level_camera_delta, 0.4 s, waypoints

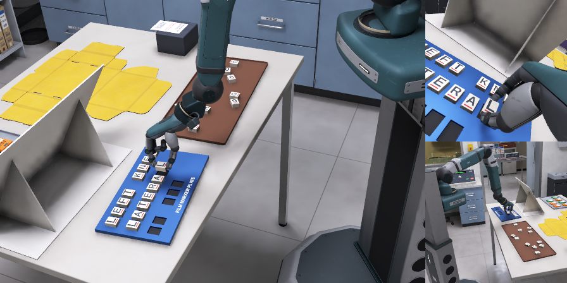R -174 895 1093, -8 96 -27, -96 0 27, 13, tips 15 27 124, 15 65 125, 6 45 63. Base. Camera 937, -3 61 80, 100 5 0

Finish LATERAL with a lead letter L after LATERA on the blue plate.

R501503500500500500487t501513497i502488496m500500500 B500500500
